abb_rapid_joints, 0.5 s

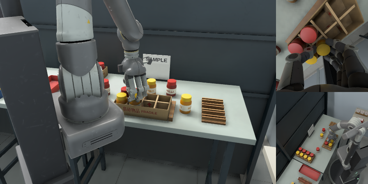R joints -73 9 -43 141 -6 40 109, 338 153 95, 0 -7 -100, -6 -100 7, 39, tips 0 -28 176, 30 19 176, 0 34 179, -30 19 176. Torso joints 766. Camera -133 -603 591, 48 74 -48, 83 -55 -1
MoveAbsJ [-72.8,8.8,-42.9,141.0,-5.7,40.3,109.3], vmax, fine, tool0;
g_MoveTo 39.1;
Set_thumb [0.0,-27.9,175.7];
Set_index [30.3,19.0,176.2];
Set_middle [0.0,34.5,179.3];
Set_ring [-30.3,18.6,176.3];
Set_torso [765.8];

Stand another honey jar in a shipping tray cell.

MoveAbsJ [-72.6,9.2,-42.8,141.2,-4.9,39.5,109.0], vmax, fine, tool0;
g_MoveTo 42.4;
Set_thumb [0.0,-30.1,175.9];
Set_index [30.3,21.7,176.3];
Set_middle [0.0,36.9,179.3];
Set_ring [-30.3,21.0,176.3];
